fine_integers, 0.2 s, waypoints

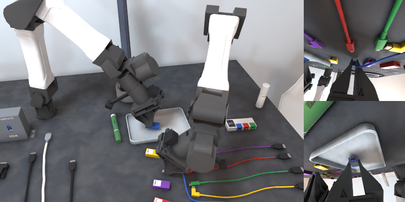R 193 44 25, 21 54 -82, -94 33 -3, 21. L 379 68 18, -21 -61 -76, 94 -33 0, 10. Camera 788 -53 615, -76 14 -64, 17 98 0
19273,4422,2468,-15121,21042,4484,2071,37881,6769,1821,21419,15212,-7813,999

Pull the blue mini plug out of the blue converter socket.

19333,4592,2004,-15021,20963,4514,1071,37763,6756,1413,21440,15215,-7836,0
